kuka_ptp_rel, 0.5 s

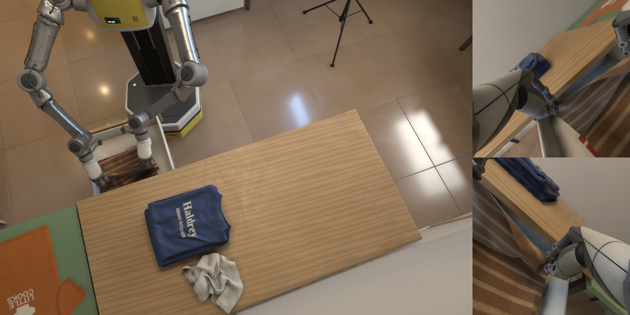R joints 55 40 -86 68 19 -20 68, 786 -181 781, 18 5 -98, 90 39 19, 0, tips 17 40 135, 26 56 136, 6 53 137, -11 51 132. L joints 71 28 -104 85 20 -64 112, 728 43 828, 18 5 -98, -98 -8 -19, 0, tips 17 -43 135, 23 -56 136, 6 -50 135, -11 -51 131. Torso joints 773. Base. Camera 1300 432 2459, -33 3 -94, 8 100 0

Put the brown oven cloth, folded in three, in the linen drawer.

R: PTP_REL {A1 -2.68, A2 3.17, A3 2.29, A4 6.42, A5 -3.51, A6 -3.06, A7 1.18}
L: PTP_REL {A1 -1.11, A2 0.50, A3 0.50, A4 5.27, A5 -1.78, A6 -4.83, A7 1.53}
